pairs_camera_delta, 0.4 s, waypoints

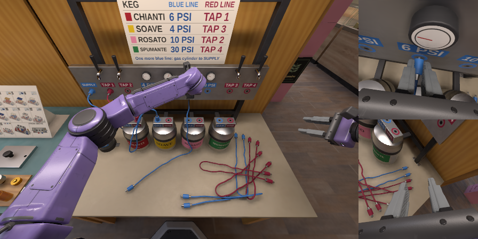R 477 23 514, -31 -9 95, 46 -89 7, 38. L 47 -135 685, 1 -1 100, 100 0 -1, 17. Base. Head 1 48. Camera 738, 0 -67 -74

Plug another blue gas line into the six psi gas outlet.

R: position x=+0 y=-1 z=+2 rotation rx=-0.2 ry=+0.1 rz=+0.0 | L: position x=-4 y=-10 z=+12 rotation rx=+1.8 ry=-0.2 rz=-0.2 grip=-17 | base forward=+0 left=+0 turn_left=+0.0
